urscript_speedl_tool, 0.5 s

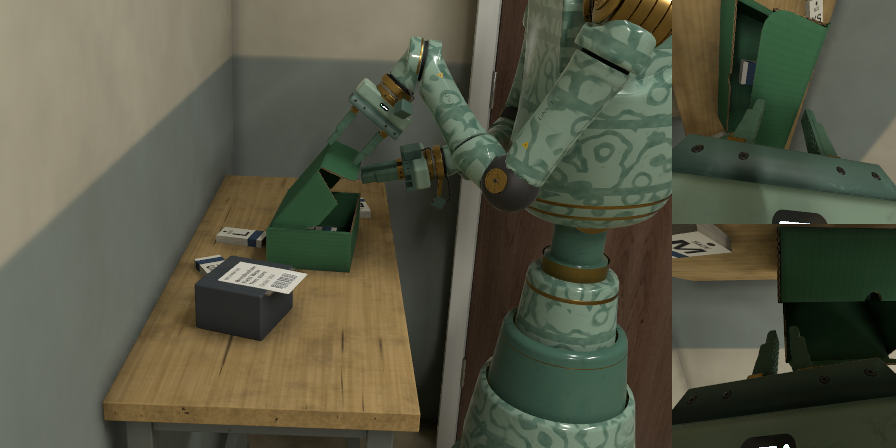R 77 425 1440, -97 22 4, 0 21 -98, 16. L 29 344 1333, -62 79 2, -79 -62 4, 49. Base. Camera 542, 1 35 94, 100 -3 0

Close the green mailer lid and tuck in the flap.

speedl(in_tool([-0.043, -0.047, 0.000, -0.37, 0.43, -1.36]), a=5) # right
rq_move(219) # right
speedl(in_tool([0.000, 0.000, 0.000, 0.00, 0.00, 0.00]), a=5) # left
rq_move(140) # left
set_base([0.000, 0.000, 0.000])
